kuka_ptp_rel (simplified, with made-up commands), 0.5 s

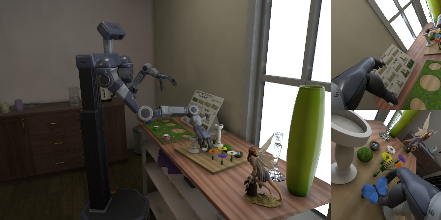R joints 2 49 -32 40 -12 -75 79, 657 -211 42, -1 0 -100, 58 -81 0, 49, tips 15 15 124, 24 78 125, 7 79 125, -10 40 66, -22 39 59. L joints 91 44 -55 135 59 -85 8, 401 301 333, 34 -4 -94, -93 11 -34, 96, tips 15 12 123, 21 -106 124, 4 -106 125, -13 -107 122, -28 -104 102. Torso joints 651. Base. Camera 543 -1574 638, -9 96 -25, 100 9 -2

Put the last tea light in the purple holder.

R: PTP_REL {A1 -0.24, A2 -0.07, A3 -0.06, A4 -0.88, A5 -0.15, A6 0.80, A7 0.40}
R: GRIP(39.4)
R: SET_thumb({thumb_x -0.1, thumb_y 9.6, thumb_z 0.0})
R: SET_index({index_x 0.1, index_y -8.9, index_z 0.1})
R: SET_middle({middle_x 0.0, middle_y -9.0, middle_z 0.0})
